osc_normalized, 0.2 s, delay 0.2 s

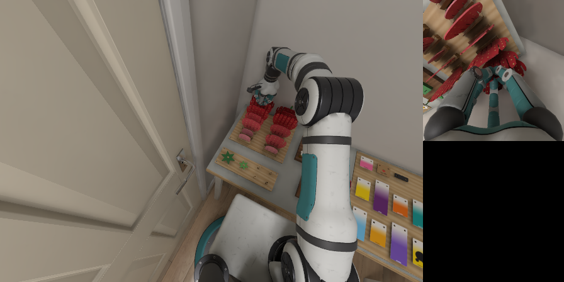R 677 298 138, 0 0 -100, 100 -1 0, 11, tips 0 -11 148, 10 -3 150, 8 12 148, -8 13 147, -10 -3 149. Base. Camera 2 221 831, 44 24 -87, 48 -88 0

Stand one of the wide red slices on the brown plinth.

[-0.003, 0.001, 0.074, 0.000, 0.000, 0.000, 1.00, 0.000, 0.006, -0.003, -0.003, 0.002, -0.017, -0.013, -0.011, -0.012, 0.006, -0.011, -0.006, 0.004, 0.002, -0.020, 0.000, 0.000, 0.000]
